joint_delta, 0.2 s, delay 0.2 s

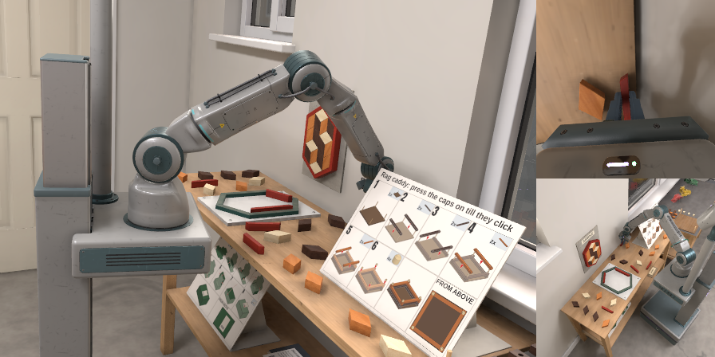R joints 12 52 21 90 -27 28 -82, 686 33 28, 25 7 -97, 94 22 26, 13. Torso joints 482. Base. Camera -51 -1260 585, 28 92 -27, 96 -26 9

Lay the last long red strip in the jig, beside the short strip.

R528444553531507537449494
